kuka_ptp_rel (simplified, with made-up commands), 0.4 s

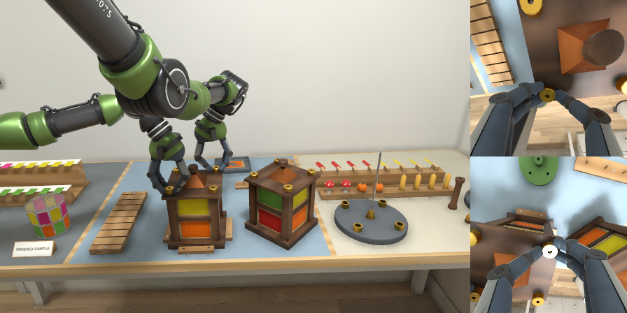R joints -17 34 49 29 -106 54, 585 -16 192, 4 -3 -100, 83 -56 5, 15, tips 0 -17 145, 12 16 146, -12 16 146. L joints -28 -3 101 23 -69 141, 425 -2 191, -3 5 -100, 43 -90 -6, 16, tips 0 17 145, 12 -16 146, -12 -16 146. Torso joints 844. Base. Camera -33 -633 624, 69 60 -42, 64 -77 -4

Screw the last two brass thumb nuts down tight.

R: PTP_REL {A1 0.06, A2 -9.19, A3 14.62, A4 1.31, A5 24.02, A6 41.80}
R: GRIP(0.5)
R: SET_thumb({thumb_x 0.0, thumb_y 1.3, thumb_z -0.7})
R: SET_index({index_x 0.0, index_y -1.7, index_z -0.5})
R: SET_middle({middle_x 0.0, middle_y -1.5, middle_z -0.4})
L: PTP_REL {A1 1.48, A2 6.92, A3 -7.94, A4 7.88, A5 -27.42, A6 -40.81}
L: GRIP(0.0)
L: SET_thumb({thumb_x 0.0, thumb_y -5.5, thumb_z -2.3})
L: SET_index({index_x 0.0, index_y 3.5, index_z -2.2})
L: SET_middle({middle_x 0.0, middle_y 4.7, middle_z -1.9})
